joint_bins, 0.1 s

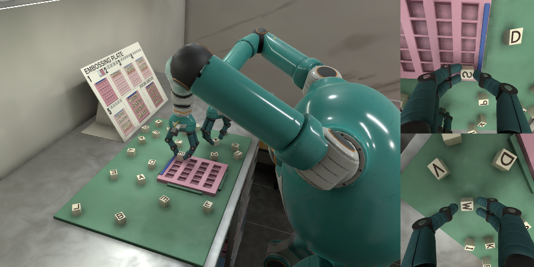R joints 115 68 -89 126 96 -76 27, 396 -145 43, 0 0 -100, 58 81 0, 33, tips 0 -26 145, 12 24 147, -12 24 147. L joints 140 36 -117 96 -58 58 70, 470 8 51, -1 1 -100, 100 0 -1, 19, tips 0 18 145, 12 -18 146, -12 -18 146. Torso joints 418. Base. Camera 159 813 635, 25 -82 -51, -94 -33 6

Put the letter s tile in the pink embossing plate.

128 129 128 130 125 129 128 67 128 128 128 128 128 128 128 128 128 128 128 128 128 128 128 128 9 128 128 128 128 128 128 128 128 128 128 128 128 128
